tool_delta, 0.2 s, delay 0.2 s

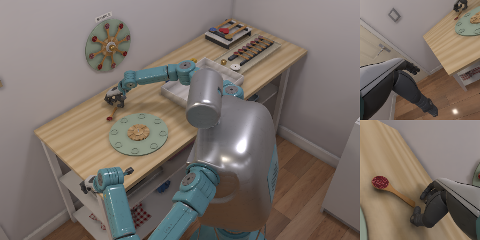R -362 1319 1514, 0 100 1, -92 0 39, 14, tips 17 26 106, 17 67 108, 6 44 74. L -314 1148 824, 0 100 0, 83 0 -56, 96, tips 15 12 123, 21 -106 124, 4 -106 125. Base. Camera 2120, -1 68 73, 100 2 0

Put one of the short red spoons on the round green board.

R538490484500501490497t500502500i500499499m500500501 L500500500
